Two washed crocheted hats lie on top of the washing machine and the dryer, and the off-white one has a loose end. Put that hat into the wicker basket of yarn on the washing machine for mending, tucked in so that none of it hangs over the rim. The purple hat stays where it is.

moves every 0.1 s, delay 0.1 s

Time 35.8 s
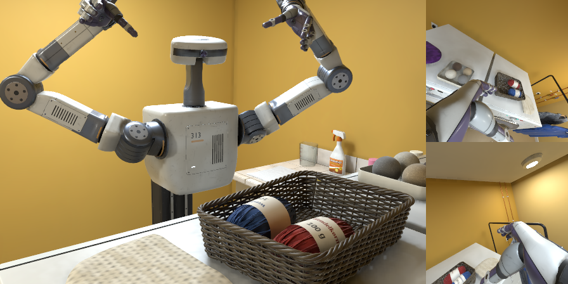C512 R445484493560545434448459425096t515488623i521606624m504606625r487607622l472604602e367529541 L549487535436542436424470557096t515512623i521394624m504394625r487393622l472396602e606522611

hold
B500500505
B500500518
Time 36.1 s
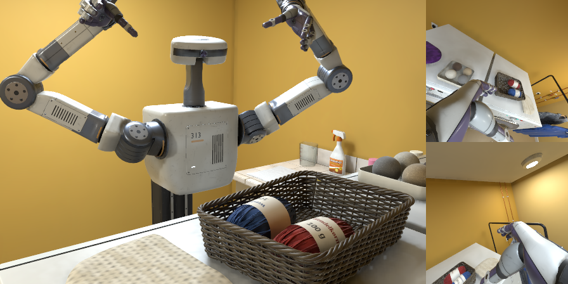C512 R445484493560545434449459425096t515488623i521606624m504606625r487607622l472604602e367529540 L549487535436542436423470557096t515512623i521394624m504394625r487393622l472396602e606522612

B500500535
B500500550
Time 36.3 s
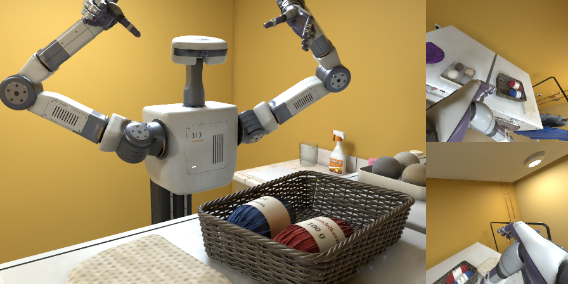C512 R450484491563545437452459422096t515488623i521606624m504606625r487607622l472604602e370529535 L551487539439542433421470553096t515512623i521394624m504394625r487393622l472396602e605522618

B500500561
B500500565
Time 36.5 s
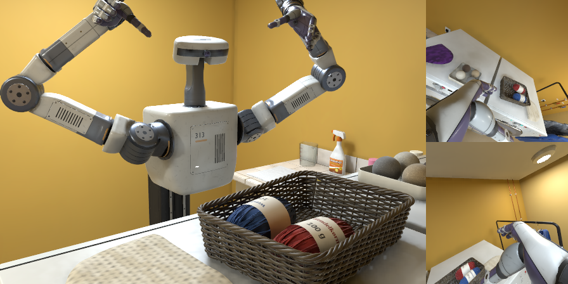C512 R460484489569545443459459418096t515488623i521606624m504606625r487607622l472604602e376529526 L557487546445542427416470546096t515512623i521394624m504394625r487393622l472396602e603522629

B500500565
B500500559
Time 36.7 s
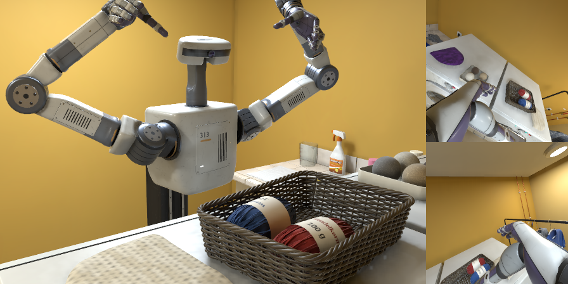C512 R471484488574545450468459415096t515488623i521606624m504606625r487607622l472604602e383529516 L562487554453542422412470537096t515512623i521394624m504394625r487393622l472396602e599522642

B500500547
B500500533
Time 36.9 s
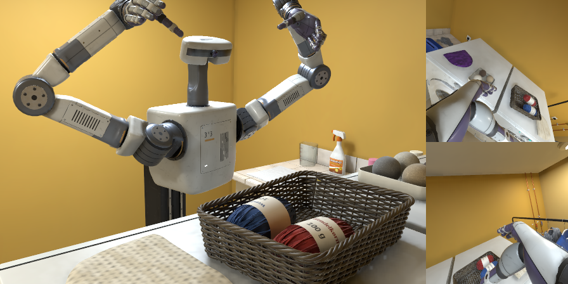C512 R480484488578545456474459413096t515488623i521606624m504606625r487607622l472604602e390529509 L565487561459542419410470530096t515512623i521394624m504394625r487393622l472396602e595522651

B500500515
hold
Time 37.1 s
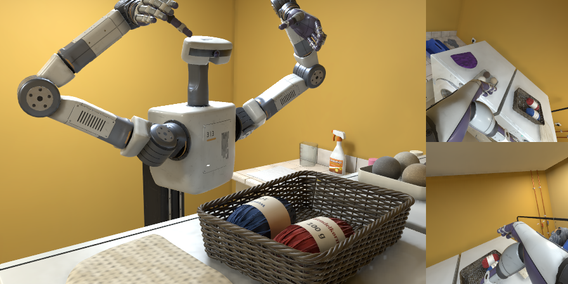C512 R483484488579545458477459412096t515488623i521606624m504606625r487607622l472604602e392529506 L566487563461542418409470528096t515512623i521394624m504394625r487393622l472396602e594522654

hold
hold
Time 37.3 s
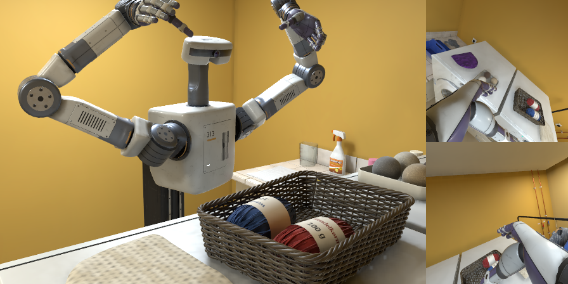C512 R482484488579545458477459412096t515488623i521606624m504606625r487607622l472604602e392529506 L565487563461542418409470528096t515512623i521394624m504394625r487393622l472396602e594522654

hold
hold
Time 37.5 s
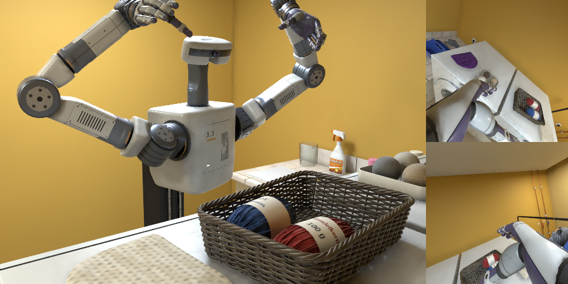C512 R482484488579545458477459412096t515488623i521606624m504606625r487607622l472604602e392529506 L565487562461542418409470528096t515512623i521394624m504394625r487393622l472396602e594522654

hold
hold
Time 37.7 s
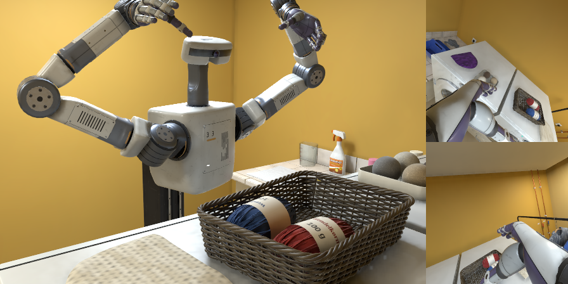C512 R482484488579545458477459412096t515488623i521606624m504606625r487607622l472604602e392529506 L565487563461542418409470528096t515512623i521394624m504394625r487393622l472396602e594522654

Ri501500500m501500500r500484501l500495502
Ri502500500r500456492l502471507
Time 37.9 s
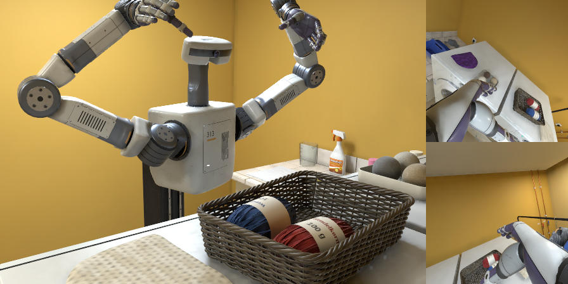C512 R482484488579545458477459412096t515488623i521606624m504606625r487602622l472603603e392529506 L565487563461542418409470528096t515512623i521394624m504394625r487393622l472396602e594522654

Ri502500500m502500500r502439465l506443491
Rr503455448l507443463
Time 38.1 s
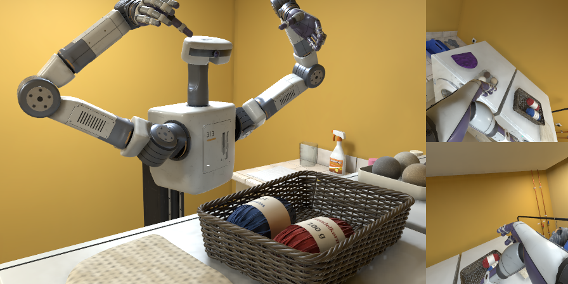C512 R482484488579545458477459412096t515488623i523605624m505606625r488558610l474569608e392529506 L565487562461542418409470528096t515512623i521394624m504394625r487393622l472396602e594522654

Rl504470455
Rl500494469
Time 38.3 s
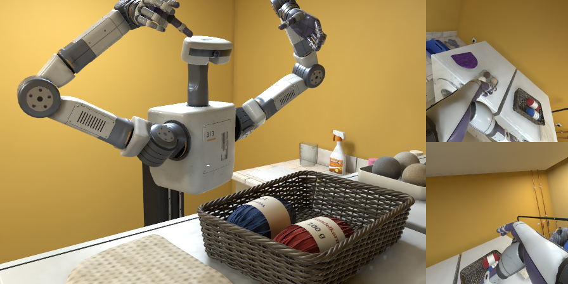C512 R482484488579545458477459412096t515488623i523606624m506606625r490540573l479538572e392529506 L565487563461542418409470528096t515512623i521394624m504394625r487393622l472396602e594522654

Rl500500491
R500500499r500501496l501500496
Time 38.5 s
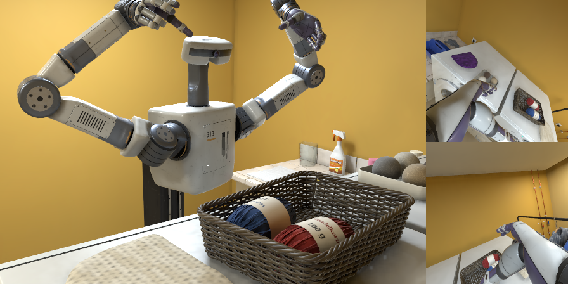C512 R482484488579545458477459412096t515488623i523606624m506606625r490540570l478538562e392529506 L565487563461542418409470528096t515512623i521394624m504394625r487393622l472396602e594522654

R499504493501501501500
R498508483503502501500r500500498
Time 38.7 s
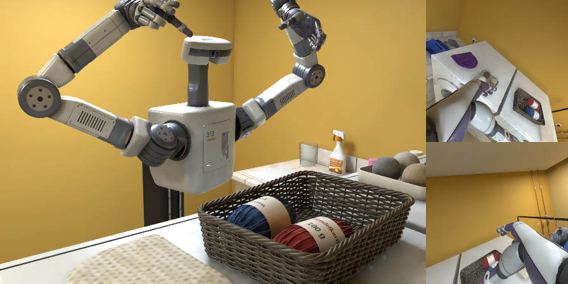C512 R482485487578546458477459412096t515488623i523606624m506606625r490540567l479539560e392529506 L565487563461542418409470528096t515512623i521394624m504394625r487393622l472396602e594522654

R497514470504504502500r500500499
R497519459506506504500
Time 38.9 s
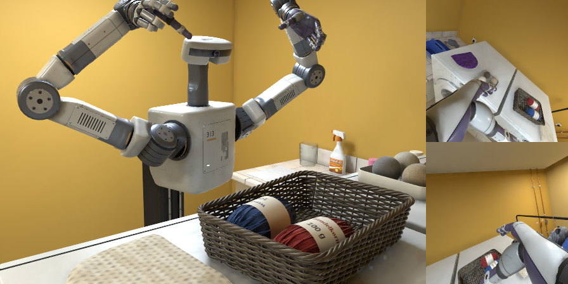C512 R481487482577548457475461411096t515488623i523606624m506606625r490540567l479539560e393531503 L565487563461542418409470528096t515512623i521394624m504394625r487393622l472396602e594522654

R496524452507508505500
R496525449508508505500
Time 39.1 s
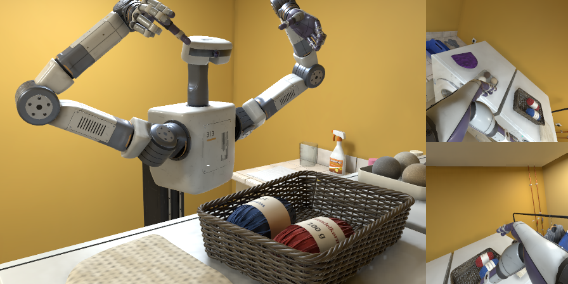C512 R480492472573552456472465411096t515488623i523606624m506606625r490540566l479539560e393533500 L565487563461542418409470528096t515512623i521394624m504394625r487393622l472396602e594522654

R496526448507508504500
R495526448507508504500
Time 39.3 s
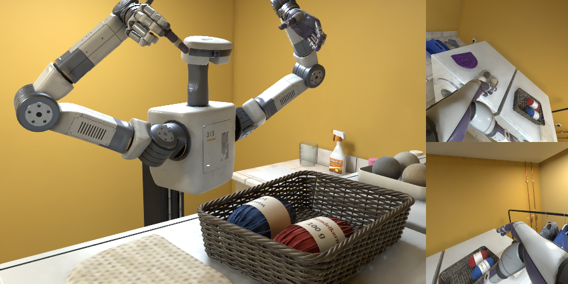C512 R480497462569557456468469411096t515488623i523606624m506606625r490540566l479539560e395536496 L565487562461542418409470528096t515512623i521394624m504394625r487393622l472396602e594522654

R495527448508509505500
R495527449508509505500
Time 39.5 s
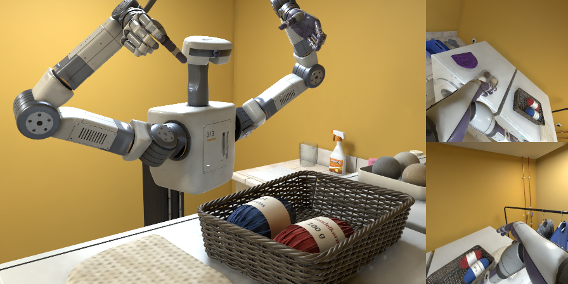C512 R478503452565561455464472411096t515488623i523606624m506606625r490540566l479539560e396539492 L565487563461542418409470528096t515512623i521394624m504394625r487393622l472396602e594522654

R496529449508509505500
R496530450507508505500
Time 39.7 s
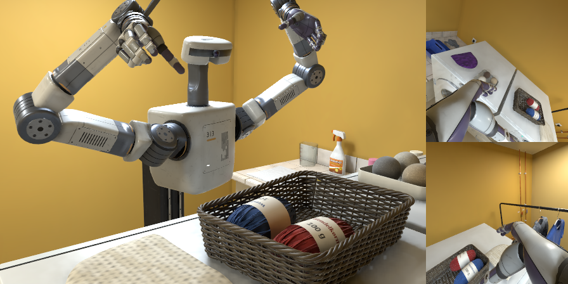C512 R477509441560566455460476412096t515488623i523606624m506606625r490540566l479539560e398541489 L565487563461542418409470528096t515512623i521394624m504394625r487393622l472396602e594522654

R496531451507508505500
R495532452507508504500
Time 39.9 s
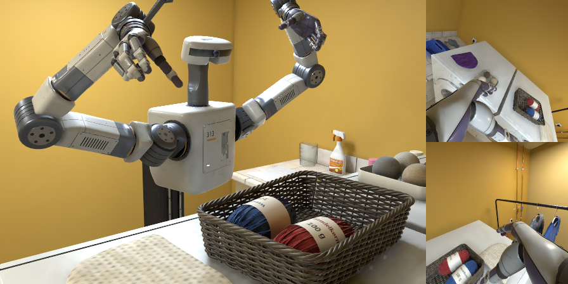C512 R476515431555570455456479413096t515488623i523606624m506606625r490540566l479539560e399543486 L565487562461542418409470528096t515512623i521394624m504394625r487393622l472396602e594522654

R496535453508509504500
R496536455508509505500
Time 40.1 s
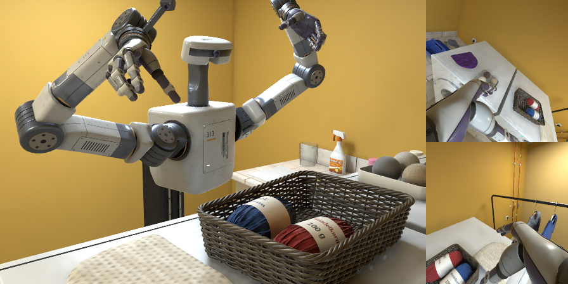C512 R475522422551574456452483414096t515488623i523606624m506606625r490540566l479539560e401544483 L565487563461542418409470528096t515512623i521394624m504394625r487393622l472396602e594522654

R497538456507508505500
R497539458507508505500
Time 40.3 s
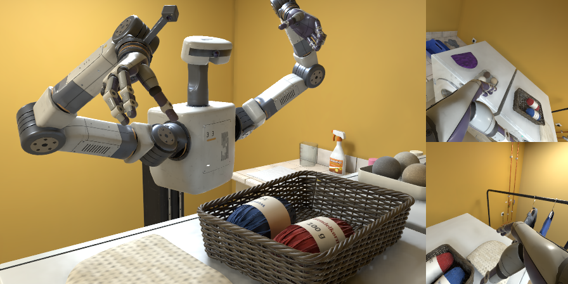C512 R474530413546578458447486416096t515488623i523606624m506606625r490540566l479539560e403545481 L565487563461542418409470528096t515512623i521394624m504394625r487393622l472396602e594522654

R497542460507508505500
R497543462507508505500
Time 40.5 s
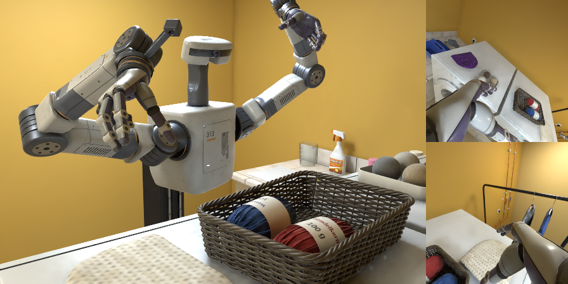C512 R473538405541582460443488418096t515488623i523606624m506606625r490540566l479539560e405546479 L565487563461542418409470528096t515512623i521394624m504394625r487393622l472396602e594522654

R497542466507508504500
R497539471506507504500
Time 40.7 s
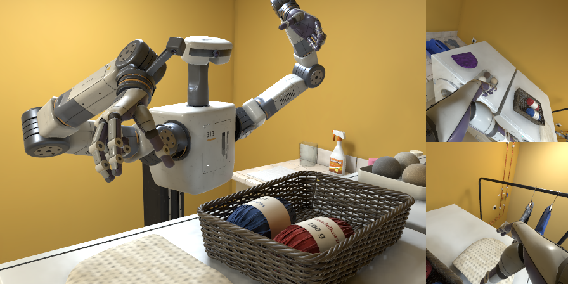C512 R473547398536585462439491421096t515488623i523606624m506606625r490540566l479539560e407546477 L565487562461542418409470528096t515512623i521394624m504394625r487393622l472396602e594522654

R498531479505505503500
R499522486503504502500
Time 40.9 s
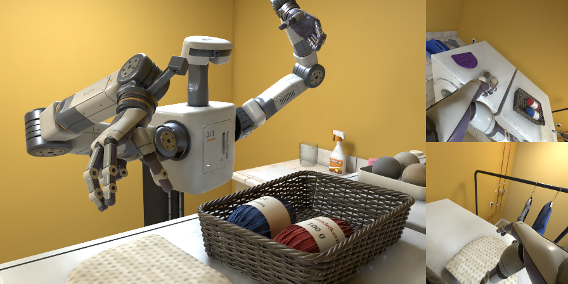C512 R472554393533587464437492423096t515488623i523606624m506606625r490540566l479539560e409546476 L565487562461542418409470528096t515512623i521394624m504394625r487393622l472396602e594522654

R500512493
hold
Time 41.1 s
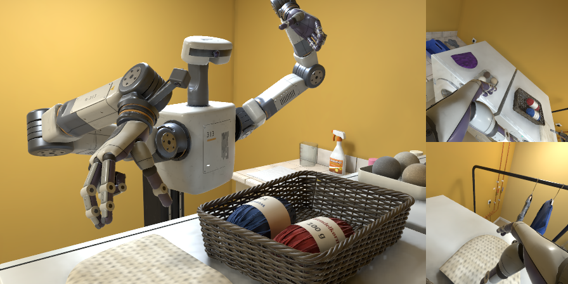C512 R472557391531588465435493424096t515488623i523606624m506606625r490540566l479539560e410545475 L565487562461542418409470528096t515512623i521394624m504394625r487393622l472396602e594522654

hold
R500500500
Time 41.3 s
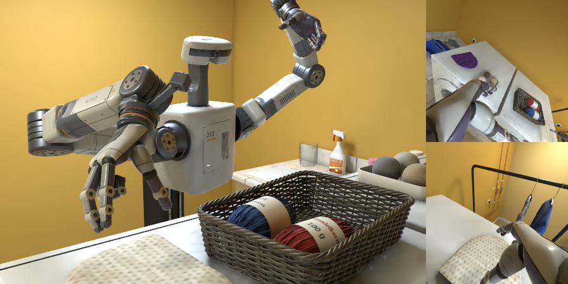C512 R472557391531588464435492424096t515488623i523606624m506606625r490540566l479539560e410546475 L565487563461542418409470528096t515512623i521394624m504394625r487393622l472396602e594522654

hold
R500503499
R500510497
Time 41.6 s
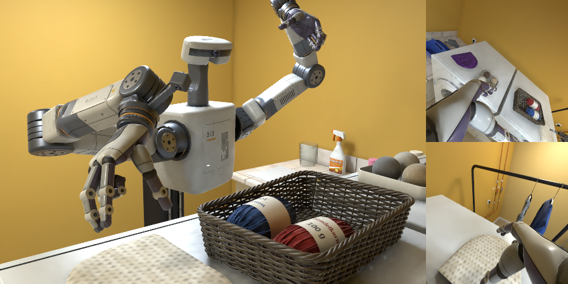C512 R472557391531588464435492424096t515488623i523606624m506606625r490540566l479539560e410546475 L565487563461542418409470528096t515512623i521394624m504394625r487393622l472396602e594522654

R501518494500501500500
R501525492e501511496
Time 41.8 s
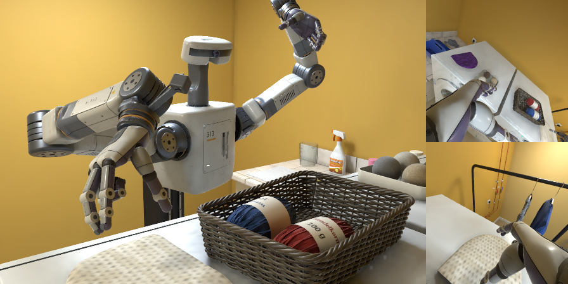C512 R472560390531588465435492424096t515488623i523606624m506606625r490540566l479539560e410548474 L565487563461542418409470528096t515512623i521394624m504394625r487393622l472396602e594522654

R501528493
R500525495
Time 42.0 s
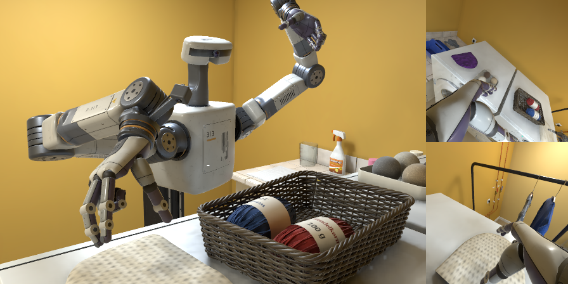C512 R472565389531588464435492425096t515488623i523606624m506606625r490540566l479539560e410551474 L565487563461542418409470528096t515512623i521394624m504394625r487393622l472396602e594522654

R500520497
R500516498500501500500
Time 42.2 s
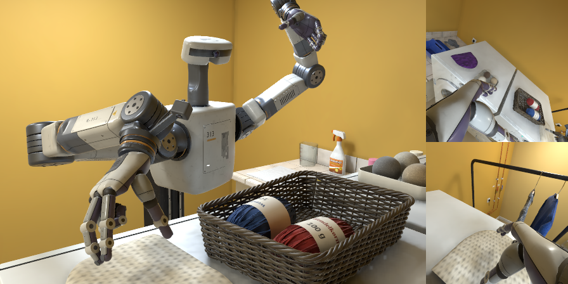C512 R472570388531588464435492425096t515488623i523606624m506606625r490540566l479539560e410553473 L565487562461542418409470528096t515512623i521394624m504394625r487393622l472396602e594522654

R500515499
R500515499
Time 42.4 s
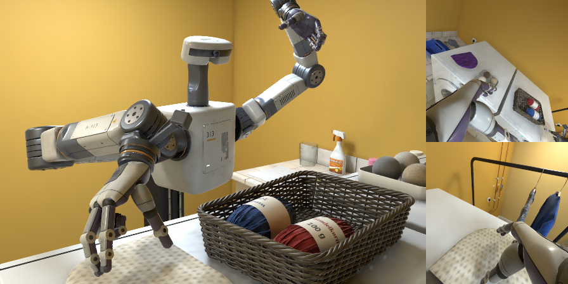C512 R472573387531588464434493425096t515488623i523606624m506606625r490540566l479539560e410554473 L565487562461542418409470528096t515512623i521394624m504394625r487393622l472396602e594522654

R500512500
hold
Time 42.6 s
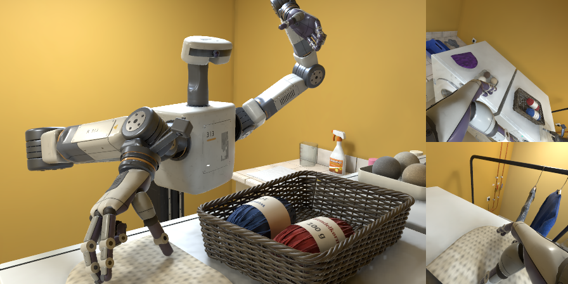C512 R472576387531588464434492425096t515488623i523606624m506606625r490540566l479539560e409554474 L565487563461542418409470528096t515512623i521394624m504394625r487393622l472396602e594522654

hold
hold
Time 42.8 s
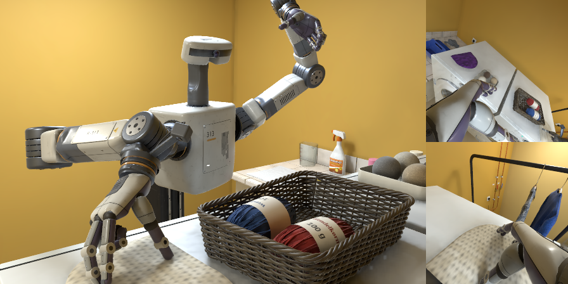C512 R472577387531588464434493425096t516488623i523606624m506606625r490540566l479539560e409554474 L565487563461542418409470528096t515512623i521394624m504394625r487393622l472396602e594522654

R500502499
Rt498500500
Rt499504501i498496501m498496500
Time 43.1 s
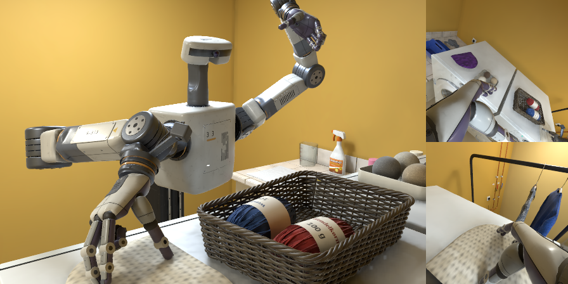C512 R472577387531588464434493425096t516488623i523606624m506606625r490540566l479539560e409554474 L565487563461542418409470528096t515512623i521394624m504394625r487393622l472396602e594522654

Rt501513501i498494501m498483501
Rt502525503i499483503m498483501
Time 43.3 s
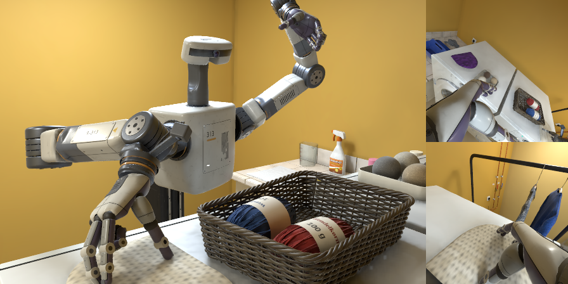C512 R472577388531588464434493425095t517491624i522601625m505600626r490540566l479539560e409554474 L565487563461542418409470528096t515512623i521394624m504394625r487393622l472396602e594522654

Rt502536503i502483503m497489503
Rt501529502i502483502m499484499
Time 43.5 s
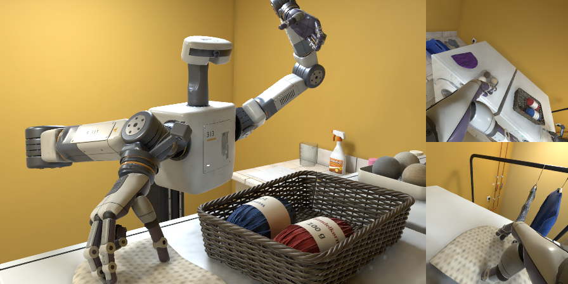C512 R472577388531588464434493425066t519509626i522589627m504592627r490540566l479539560e409554474 L565487563461542418409470528096t515512623i521394624m504394625r487393622l472396602e594522654

Rt501528499i501483500m500484498
Rt500520498i499483499m500484498
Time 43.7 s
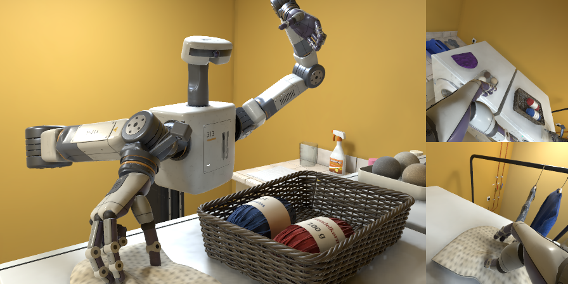C512 R472576388531588464434492425041t521524627i523579628m503582626r490540566l479539560e409554474 L565487563461542418409470528096t515512623i521394624m504394625r487393622l472396602e594522654

Ri499484498m500487498
Ri498484497m500487498
